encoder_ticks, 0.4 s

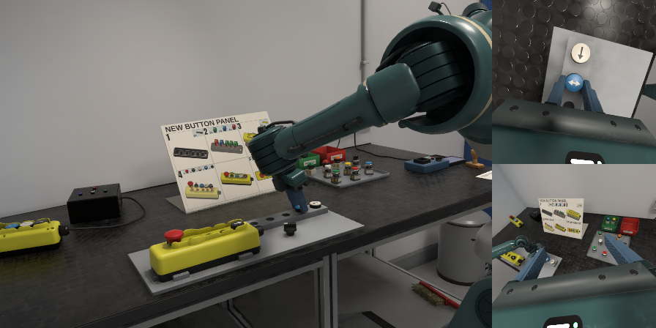R joints 24 73 13 137 -102 70 26, 428 -273 435, 82 35 -44, 39 -92 -1, 110. L joints 62 23 -76 70 -98 72 -58, 524 66 42, -5 -33 -94, -99 16 0, 32. Torso joints 439. Base. Camera -307 857 459, 78 -58 -24, -60 -79 -7
2316,2875,2199,3601,889,2842,2348,110,2755,2309,1183,2839,931,2870,1393,32,439,0,0,2048

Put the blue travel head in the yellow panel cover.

2318,2877,2196,3602,889,2841,2350,110,2785,2362,1196,2918,936,2909,1489,21,439,0,0,2048
